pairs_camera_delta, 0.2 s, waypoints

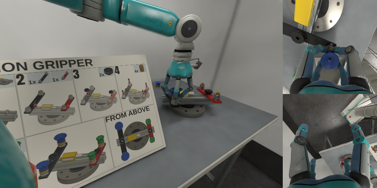R 507 -68 -16, 0 90 43, -75 -28 60, 126, tips 0 -73 123, 72 0 123, 0 72 123, -72 0 123. L 133 3 400, 0 90 43, 94 15 -31, 23, tips 0 18 122, 18 0 121, 0 -18 122, -18 0 122. Base. Head 41 25. Camera 292, 0 -90 -43

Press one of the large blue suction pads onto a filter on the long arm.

R: position x=+0 y=+0 z=+0 rotation rx=+0.0 ry=+0.0 rz=-0.1 index index_x=+0 index_y=+0 index_z=+0 ring ring_x=+0 ring_y=+0 ring_z=+0 | L: position x=-1 y=-10 z=-5 rotation rx=+0.0 ry=+0.0 rz=+0.1 grip=-15 thumb thumb_x=+0 thumb_y=-4 thumb_z=-2 index index_x=-6 index_y=+2 index_z=-3 middle middle_x=-1 middle_y=+7 middle_z=-3 ring ring_x=+6 ring_y=+2 ring_z=-2 | base forward=+1 left=+0 turn_left=+0.0 | head pan=-0.1 tilt=+0.3
